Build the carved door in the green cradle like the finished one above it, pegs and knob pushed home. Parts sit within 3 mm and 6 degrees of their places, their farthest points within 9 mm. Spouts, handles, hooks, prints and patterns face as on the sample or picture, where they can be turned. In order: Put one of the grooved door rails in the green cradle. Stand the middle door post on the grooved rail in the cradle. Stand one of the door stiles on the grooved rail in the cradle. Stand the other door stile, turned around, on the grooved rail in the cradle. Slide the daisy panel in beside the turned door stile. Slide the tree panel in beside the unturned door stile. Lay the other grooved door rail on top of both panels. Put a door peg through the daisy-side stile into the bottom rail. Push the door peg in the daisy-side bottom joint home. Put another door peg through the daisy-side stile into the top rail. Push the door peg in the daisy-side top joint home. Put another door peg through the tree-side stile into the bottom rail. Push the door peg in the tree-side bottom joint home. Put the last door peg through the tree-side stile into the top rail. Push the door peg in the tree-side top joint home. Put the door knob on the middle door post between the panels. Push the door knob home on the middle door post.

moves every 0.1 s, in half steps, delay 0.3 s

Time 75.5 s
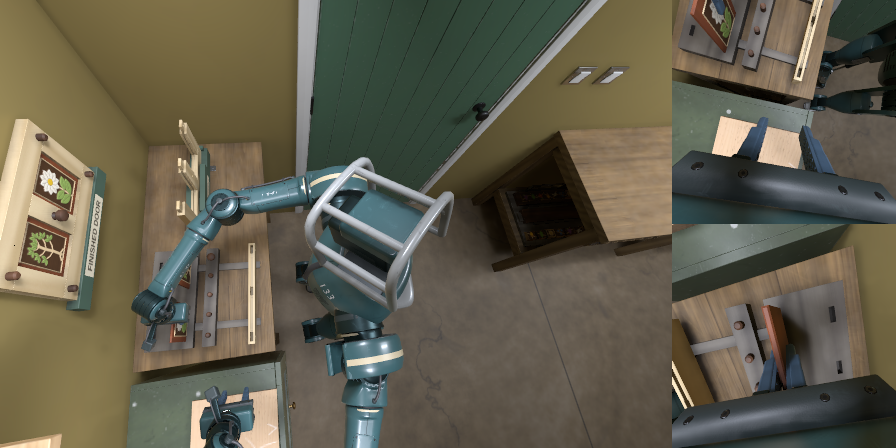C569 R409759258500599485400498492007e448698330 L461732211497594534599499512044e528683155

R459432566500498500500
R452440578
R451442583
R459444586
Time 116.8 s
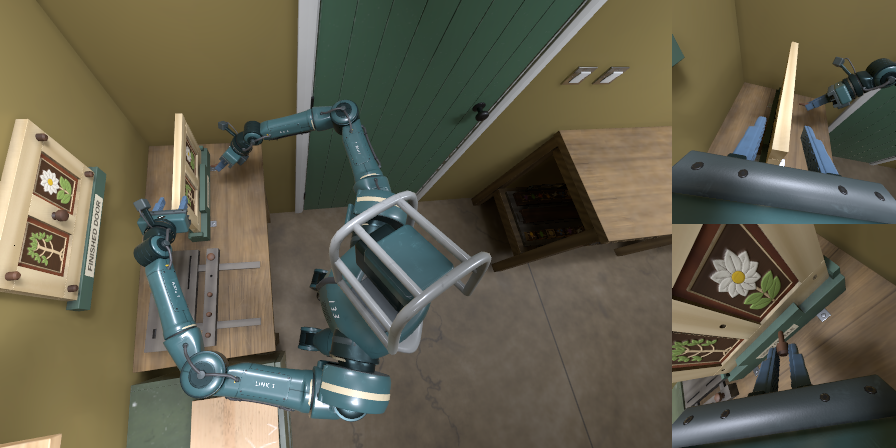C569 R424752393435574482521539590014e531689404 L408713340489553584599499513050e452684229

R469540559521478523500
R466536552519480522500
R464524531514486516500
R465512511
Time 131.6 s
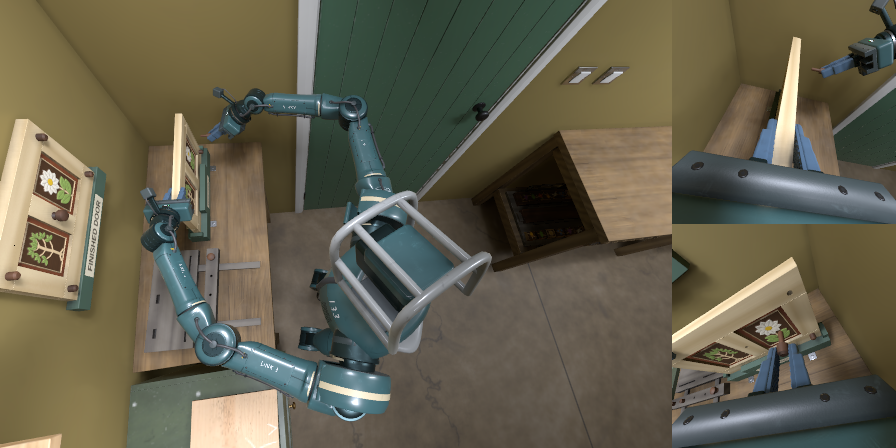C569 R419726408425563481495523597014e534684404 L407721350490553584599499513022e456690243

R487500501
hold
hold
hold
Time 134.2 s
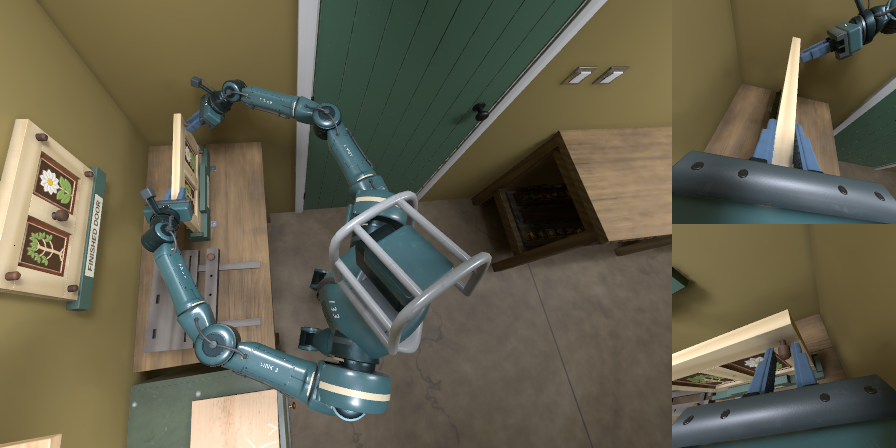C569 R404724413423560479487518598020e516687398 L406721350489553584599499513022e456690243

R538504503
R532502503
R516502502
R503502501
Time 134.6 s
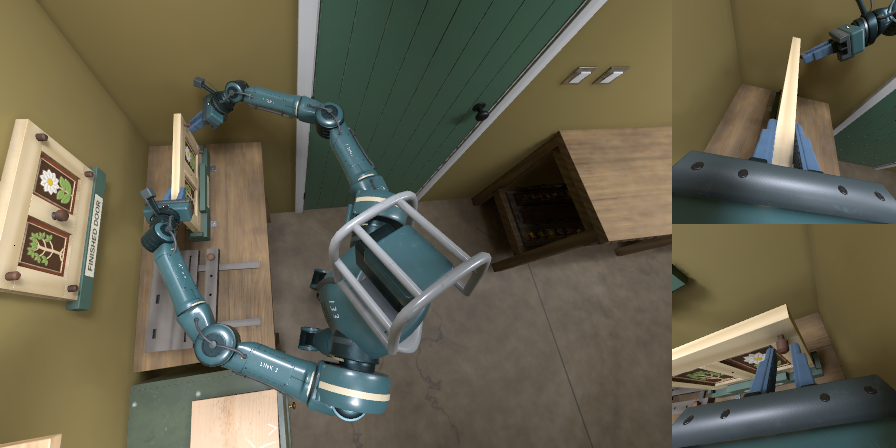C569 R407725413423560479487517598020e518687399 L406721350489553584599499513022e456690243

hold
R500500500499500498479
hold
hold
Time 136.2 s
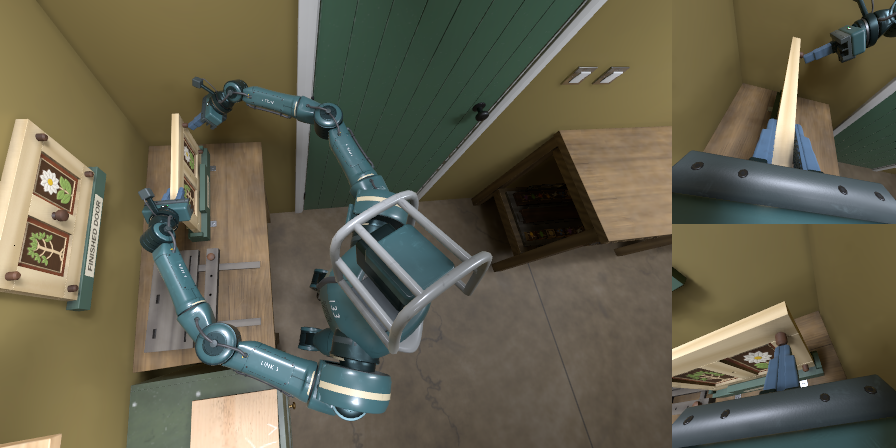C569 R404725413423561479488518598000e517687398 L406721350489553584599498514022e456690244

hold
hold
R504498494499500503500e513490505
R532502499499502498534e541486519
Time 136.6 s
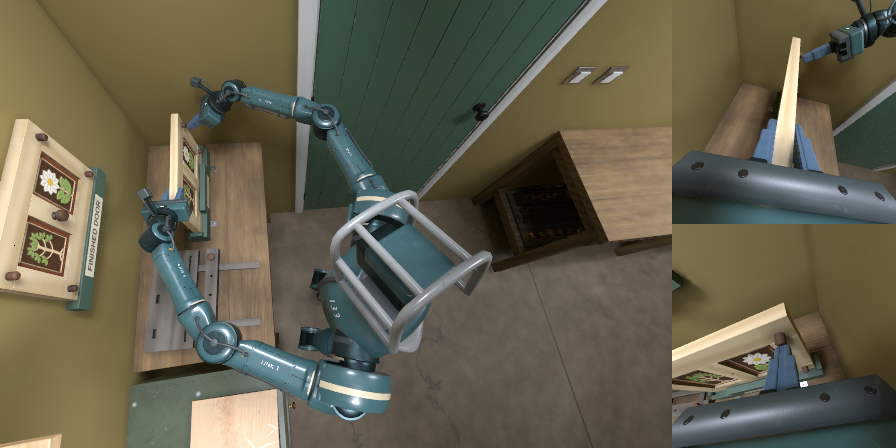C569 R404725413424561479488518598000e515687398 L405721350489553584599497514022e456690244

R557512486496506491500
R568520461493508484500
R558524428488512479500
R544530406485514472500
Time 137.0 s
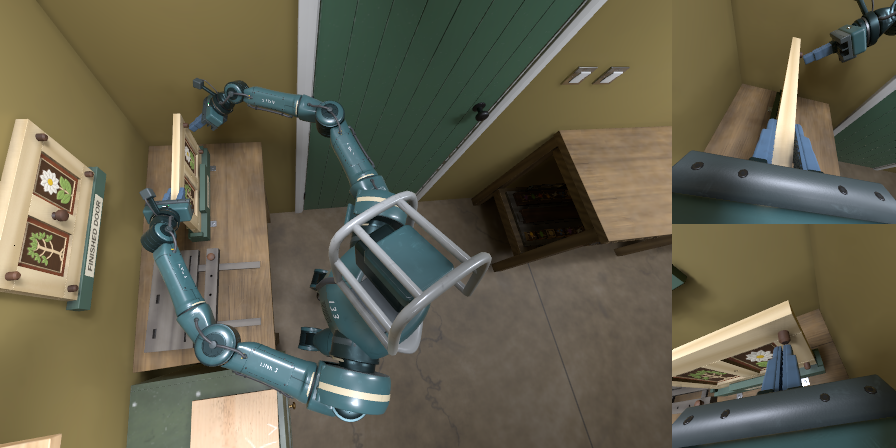C569 R407725412424562480489519598006e519685399 L406721350489553584599499513022e456690243

R538534398484516470500
R537534396485516467500
R535534397485516467500
R533532396484516468500e472474486
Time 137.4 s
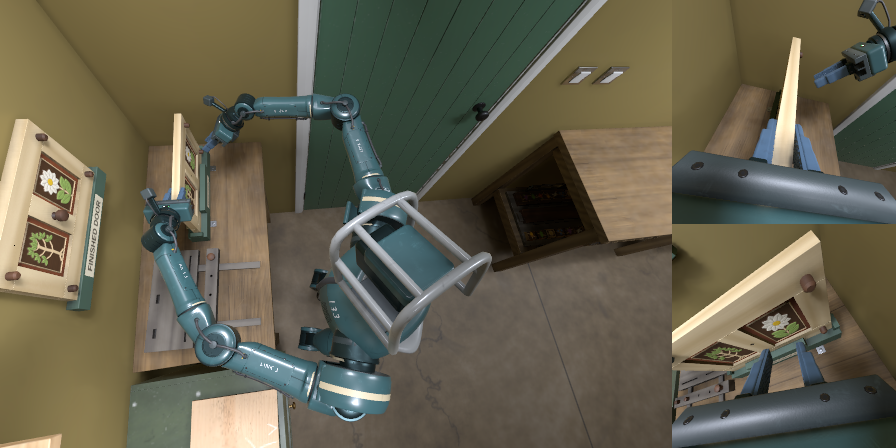C569 R419731396434572480502528596034e529681403 L406721350489553584599499513022e456690243

R534532395484516470500e469480485
R534530395484516470500e465492485
R534532393485516467500
R532532394485516467500
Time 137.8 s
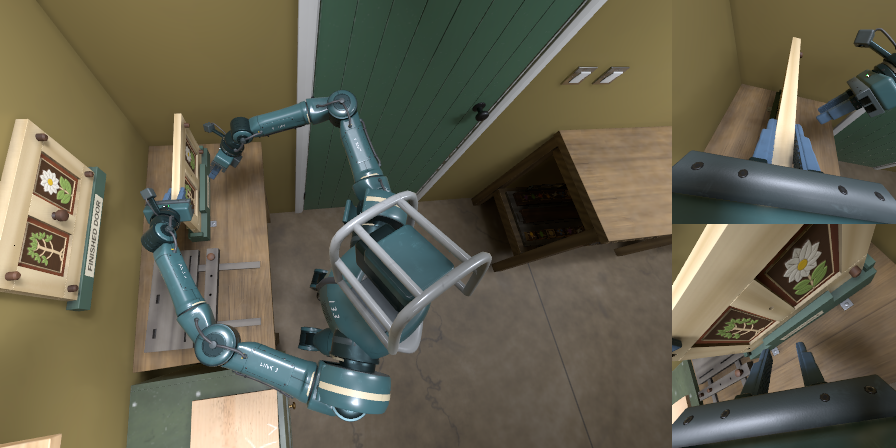C569 R426738374449583478520536591034e526676401 L406721350489553584599499513022e456690243

R532530394484516470500
R532530394484516470500
R534530393484516470500
R533530391484516470500e445496461
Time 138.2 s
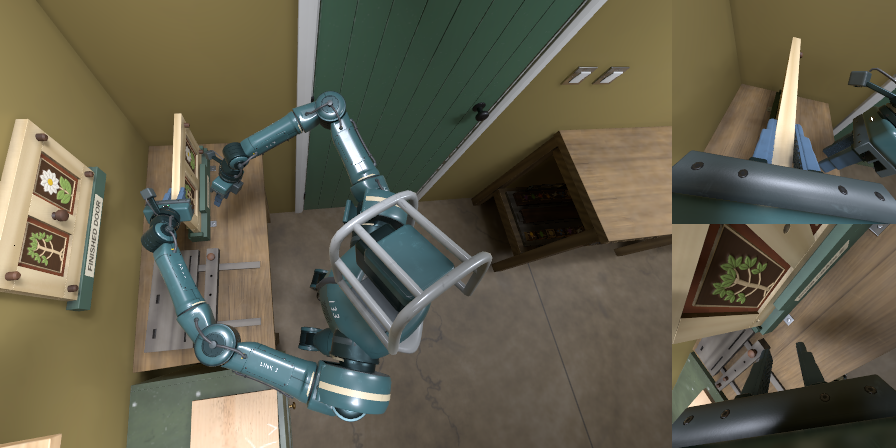C569 R433744352466590474539538584034e518673397 L406721350489553584599499513022e456690243

R532528394484516470500e443498455
R532528394485516467500
R527526392485516467500
R518526393484516470500
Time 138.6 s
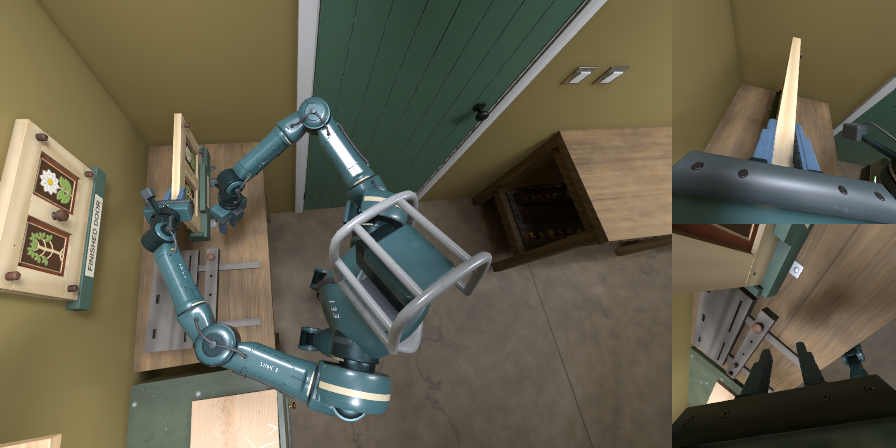C569 R439750329482593467556537574034e507673390 L406721350489553584599499513022e456690243

R508526394484516470500
R496524397484516470500
R482522396484516470500
R473522398484516470500
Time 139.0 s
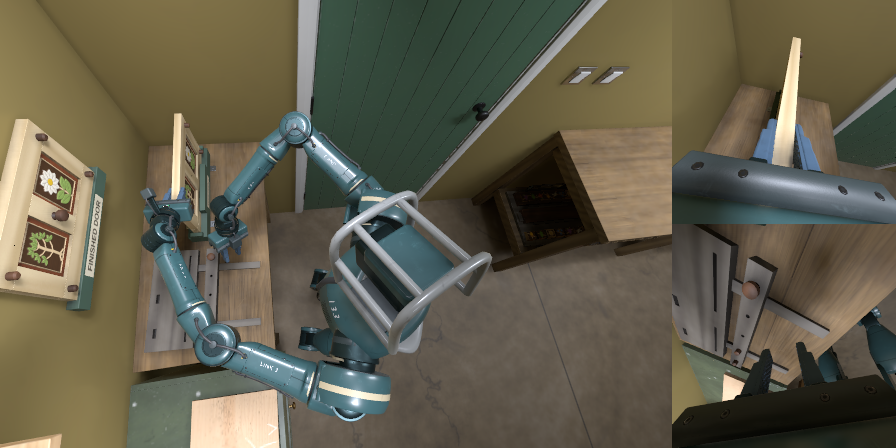C569 R444756307499591458572530563034e495675380 L406721350489553584599499513022e456690243

R463520401484516470500
R453518405484516470500
R447518410485516472500
R446516417486514473500
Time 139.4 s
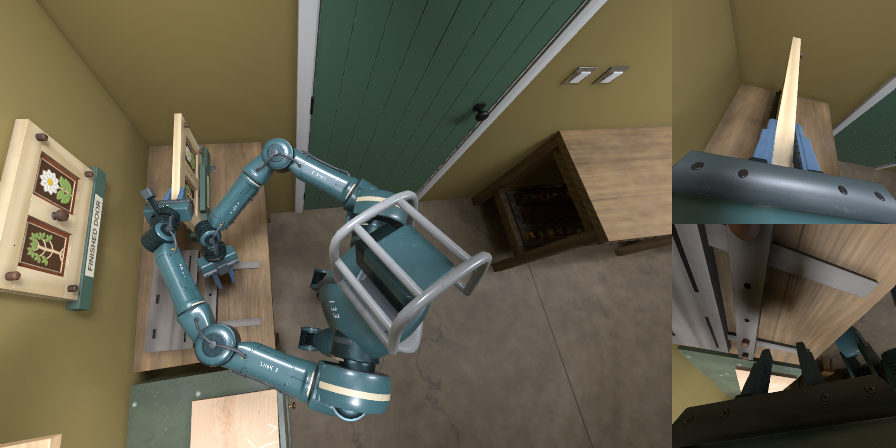C569 R440761285514584447584518551034e483686365 L406721350489553584599499513022e456690243

R459512437489512481500
R471508460494508487500
R483504481498504495500
R491502491499502498500
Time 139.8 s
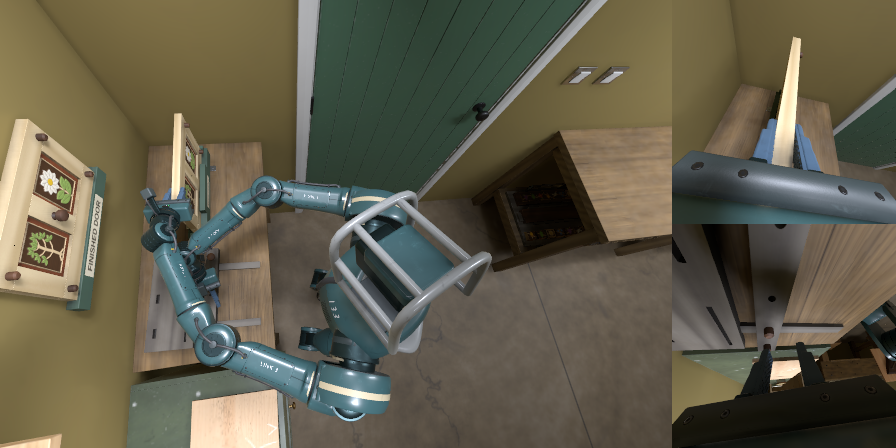C569 R430764266525573437591504541034e476699343 L406721350489553584599499513022e456690243

R496502500
hold
hold
hold
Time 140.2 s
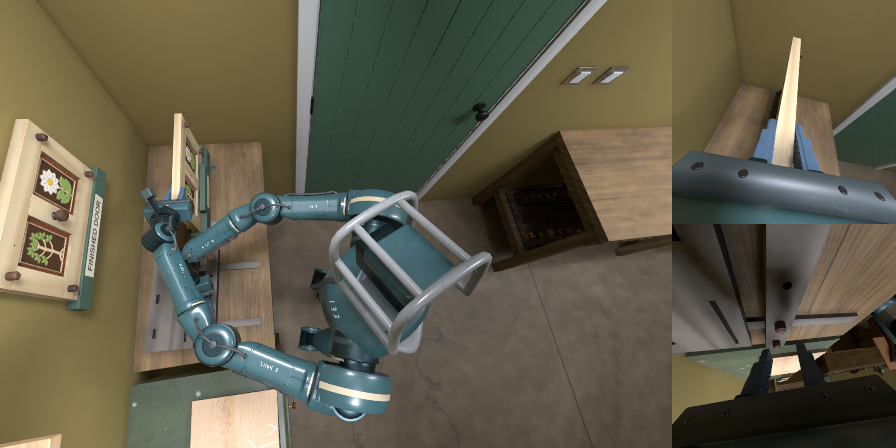C569 R427765262526571435592501538034e476704332 L406721350489553584599499513022e456690243

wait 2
R501516502500500500491
R503532501
R503540501
R501534502
R501522502
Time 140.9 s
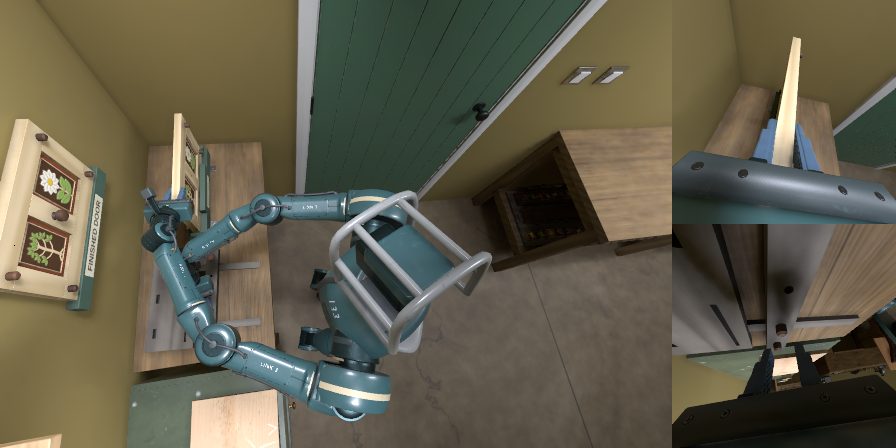C569 R427767263526571435593501538025e476705332 L406721350489553584599499513022e456690243

hold
hold
R500500500500500500475
hold
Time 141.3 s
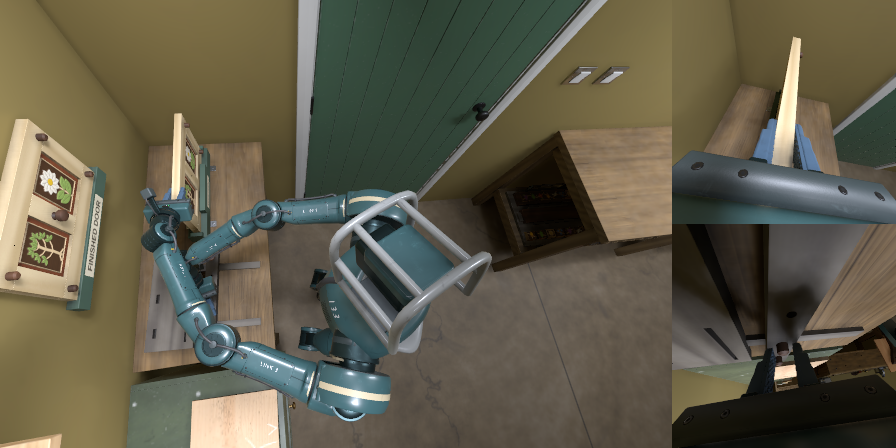C569 R427773263526571435592501538025e477709329 L406721350489553584599499513022e456690243

R498500501
hold
hold
hold
R500484500
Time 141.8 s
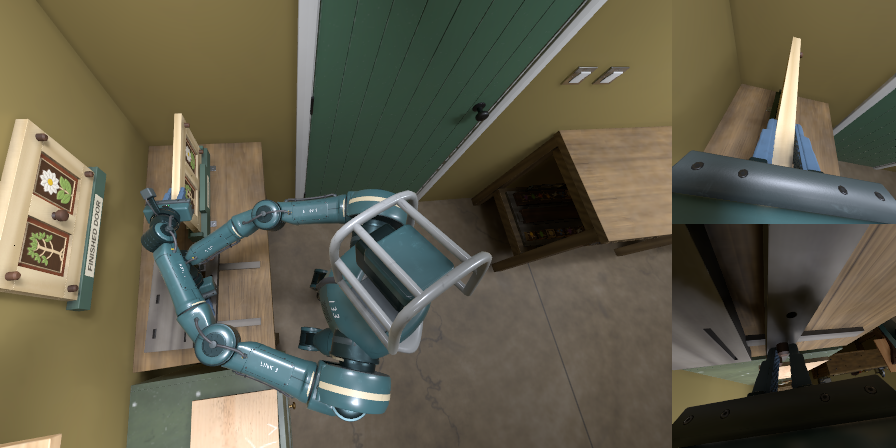C569 R427773263526571435592501538014e477709329 L406721350489553584599499513022e456690243

R500466500
R502444504499500503500
R507436512499500507500
R520454530497498519500
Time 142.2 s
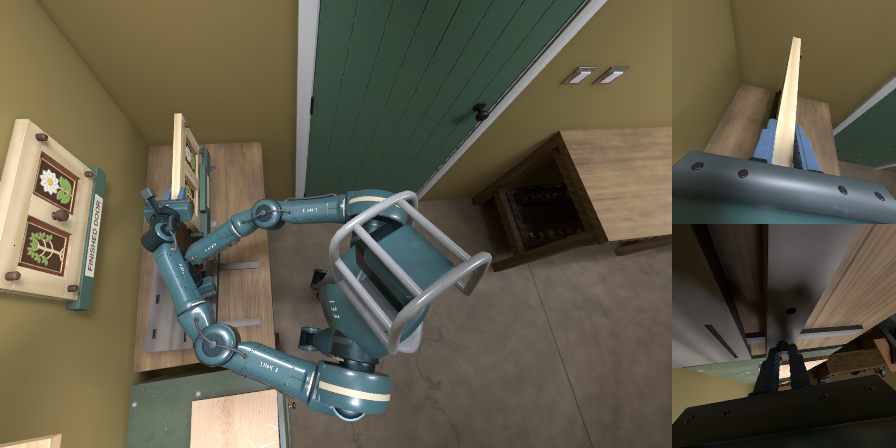C569 R427771263526571435593501538014e477708329 L406721350489553584599499513022e456690243

R533482545497498528500
R541500554495498533500e526464613
R544504555496498537500e533470604
R539506559496498537500e540476596
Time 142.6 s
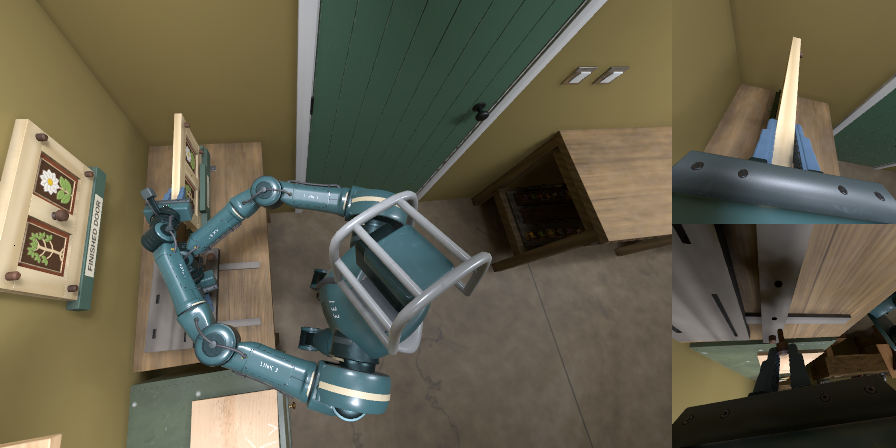C569 R430761267519573434592510538014e476699343 L406721350489553584599499513022e456690243

R532504562495498537500
R523504566495496537500
R517504567497496538500
R507506571497498538500
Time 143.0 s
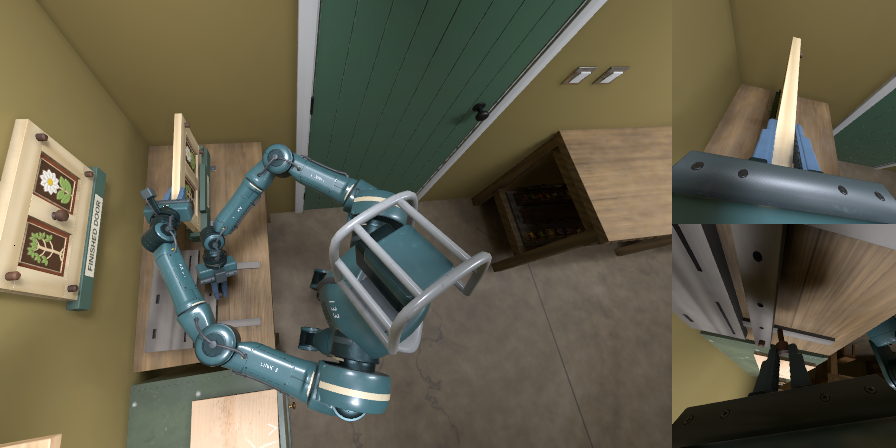C569 R438761279500574432585535538014e483693365 L407721350489553584599499513022e456690243

R502504574496498537500
R499506577496498537500
R499504577497498538500
R500504574495498539500
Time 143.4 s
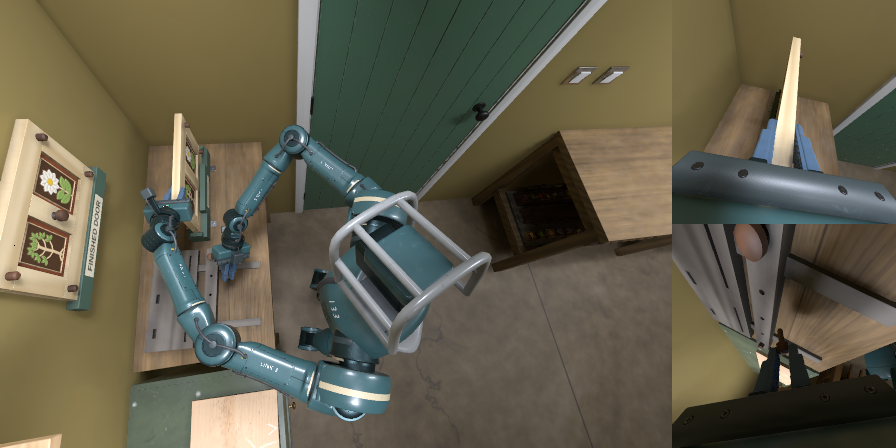C569 R441762294481569431571559539014e494692381 L407721350490553584599499513022e456690243

R500504574495498537500
R496504574495498537500
R493502573495498539500
R488502571497498538500
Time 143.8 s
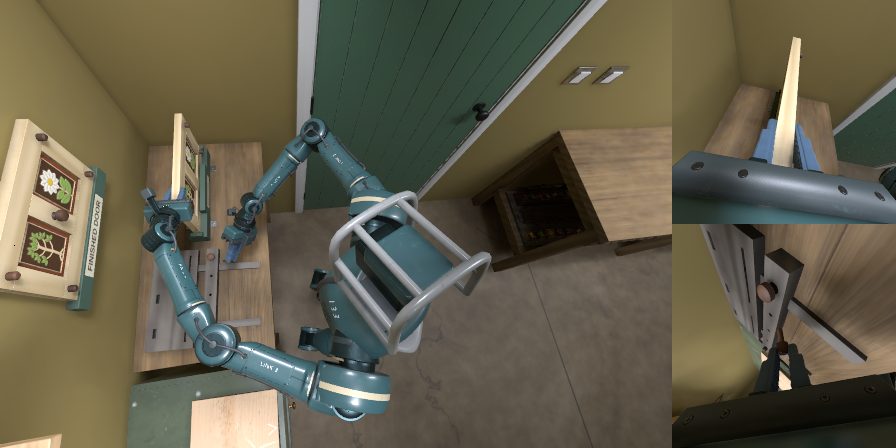C569 R441763310464560429552577538014e510698394 L406721350490553584599499513022e456690243

R480502568497498538500
R465500564495498539500
R454500560495498539500
R445500553497498538500
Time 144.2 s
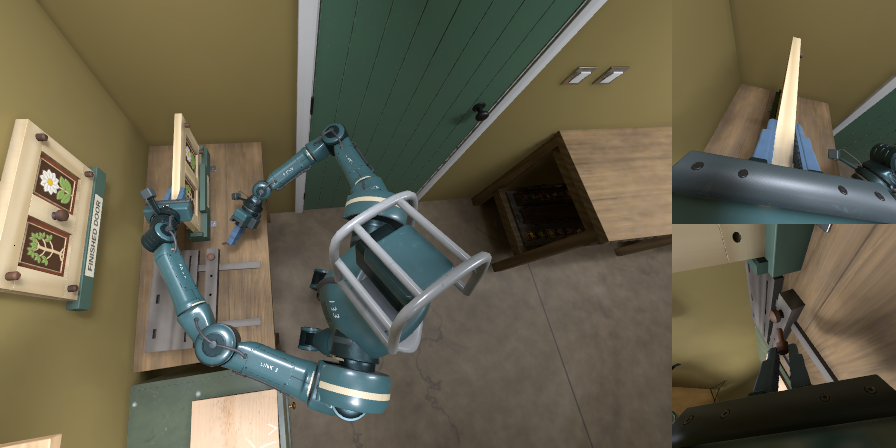C569 R439763325450547427529588537014e527710399 L407721350490553584599499513022e456690243

R437498545496500537500
R443498530498500525500
R457500511499500513500
R472498501
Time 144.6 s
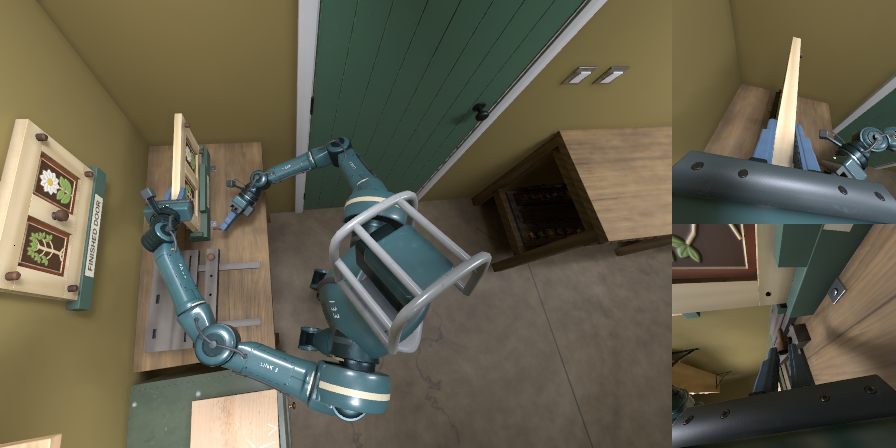C569 R430763337441530425503594535014e532722396 L407721350490553584599499513022e456690243

R487500499
hold
R497502499
hold
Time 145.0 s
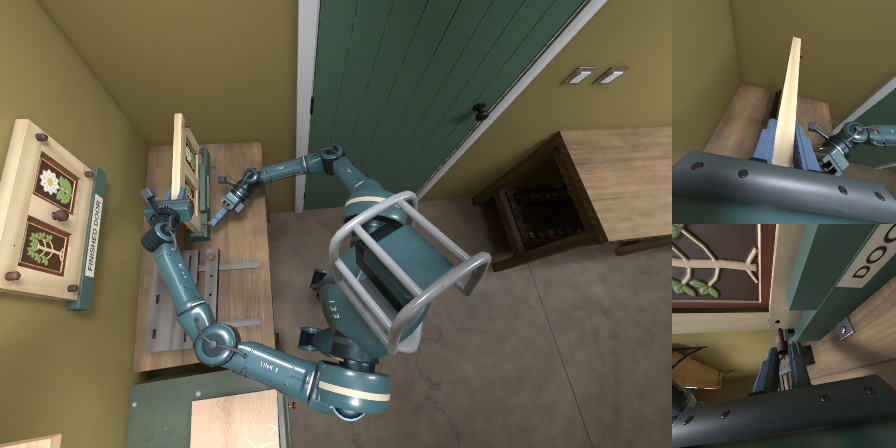C569 R422763340438523425495594534014e527728391 L406721350490553584599499513022e456690243

hold
hold
R492498497500502500500
R485498496
R481500496
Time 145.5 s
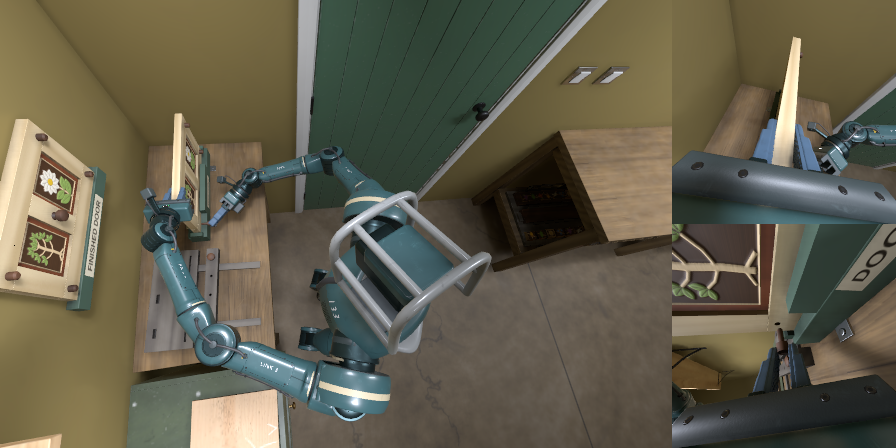C569 R421763340438524425495594534014e526729391 L407721350490553584599499513022e456690243

R481500497501500502500
R477500497
R470498496
R467498495
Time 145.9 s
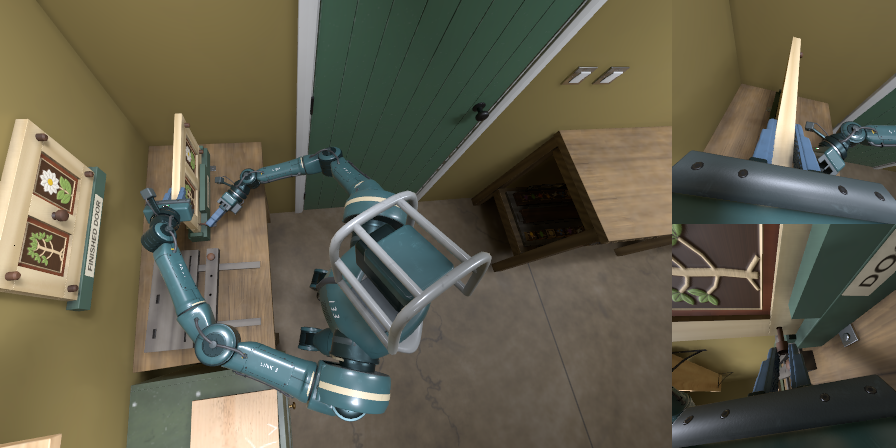C569 R419763339438524425495594534014e524729390 L406721350490553584599499513022e456690243

R470498496
R477498497
hold
hold
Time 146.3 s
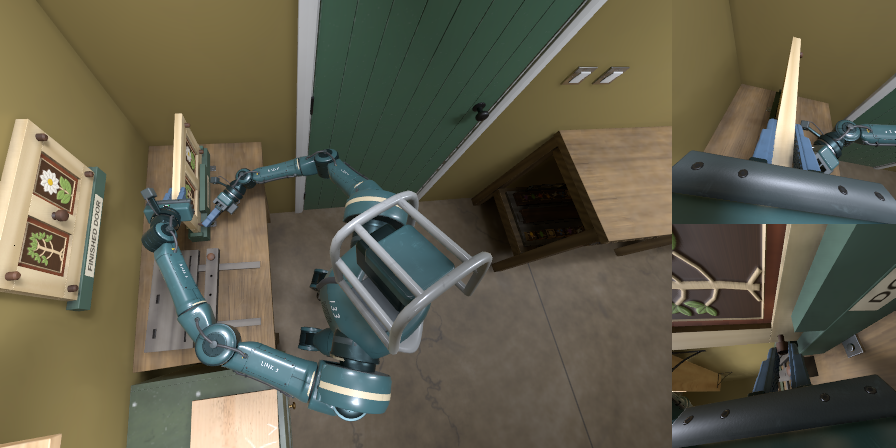C569 R416763339439524425494594534014e521729388 L407721351489553584599499513022e456690243

R493498499500502500500
R500500500500502500510
R500500500500500500507
R502502499500500500500
hold
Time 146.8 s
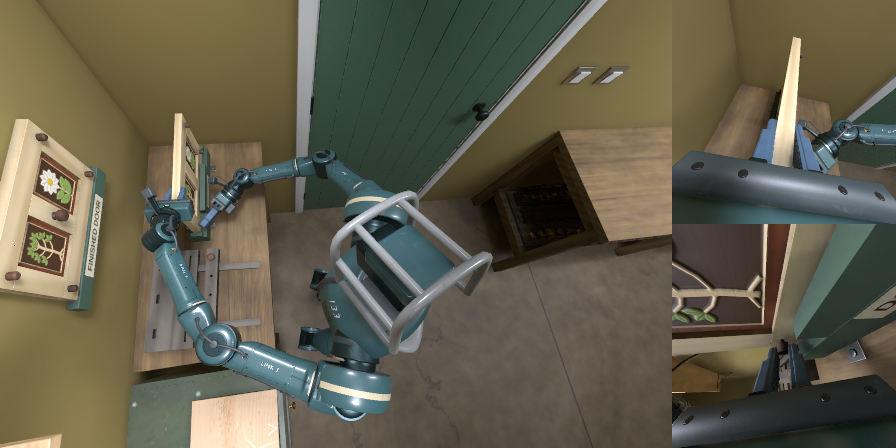C569 R414763339439524425495594534014e520729387 L407721351489553584599499513022e456690243

R503500501
R519500503
R532502503
R529502502
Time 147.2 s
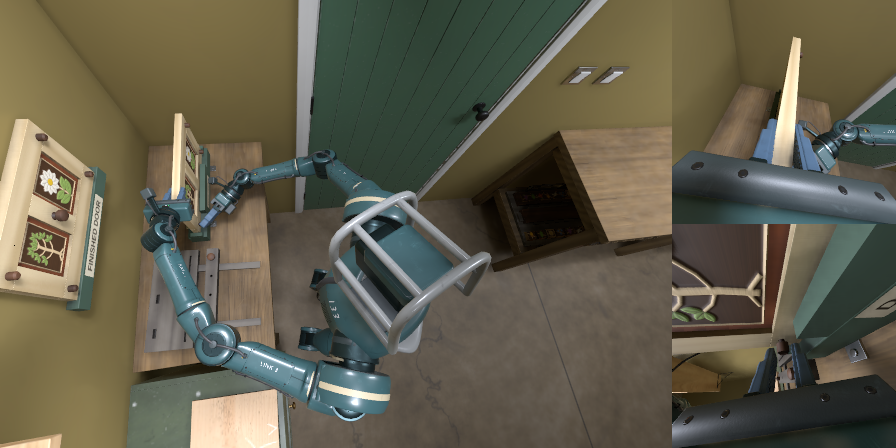C569 R414763339439524425495594534021e520729387 L407721350490553584599499513022e456690243

R513500501
hold
hold
R500500500500500500479
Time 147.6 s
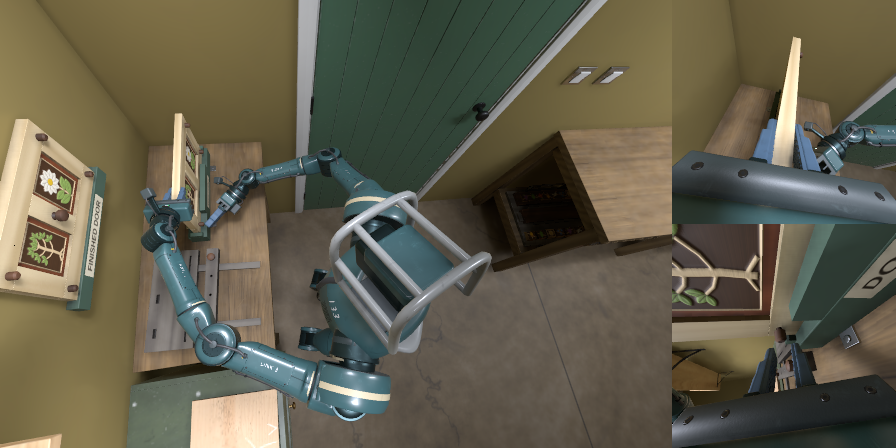C569 R419763339438524425495594534021e525729390 L407721350490553584599499513022e456690243

hold
hold
hold
R498500501
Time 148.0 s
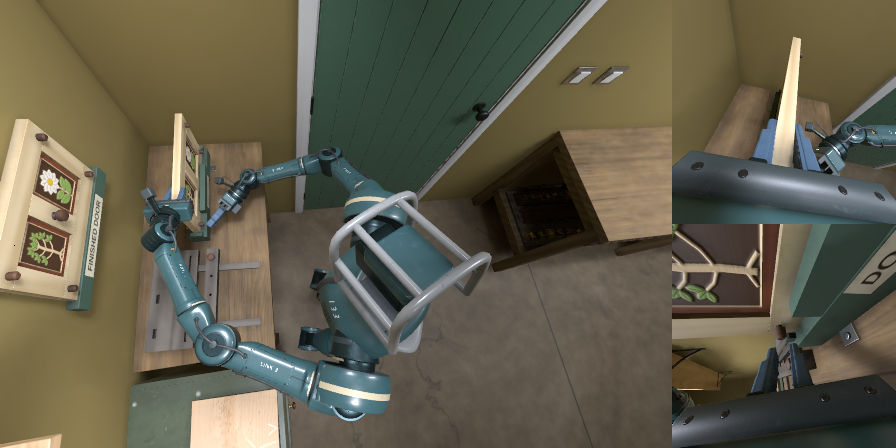C569 R420763339438524425495594534012e525729390 L407721350490553584599499513022e456690243

R491500500
R484500498
R479498496
R476496495
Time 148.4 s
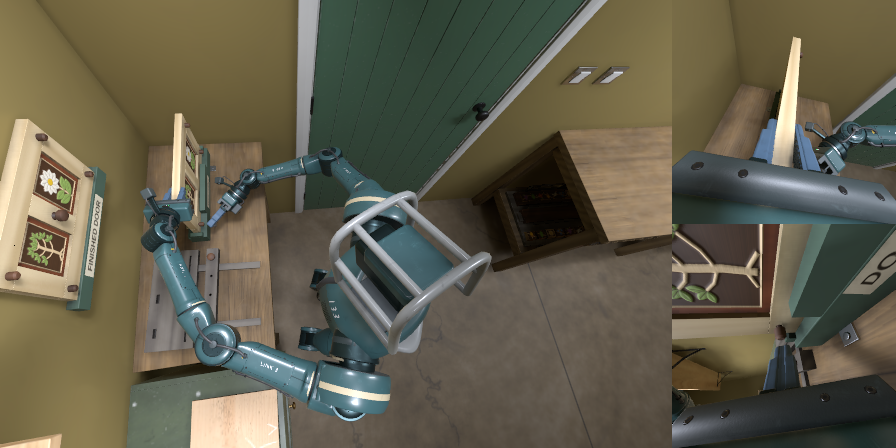C569 R419763339438524425495594534000e525729390 L407721350490553584599499513022e456690243

R475492498
R469490499
hold
hold
